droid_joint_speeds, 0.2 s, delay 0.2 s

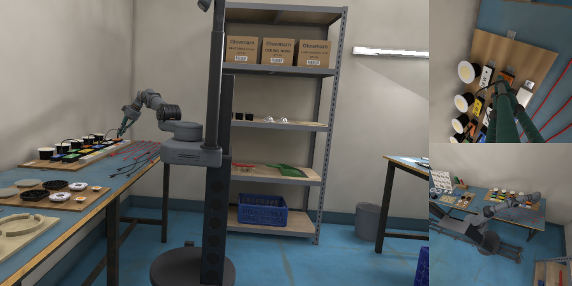R joints 40 18 71 24 4 82 -58, 603 -545 833, 51 -1 -86, -43 -87 -25, 10. Torso joints 635. Base. Camera -142 1400 1124, 5 -99 -16, -100 -6 6

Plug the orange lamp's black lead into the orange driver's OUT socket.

[-0.10, 0.14, -0.16, 0.11, -0.02, 0.06, -0.04, 1.00, -0.001, 0.000, 0.000, 0.00]
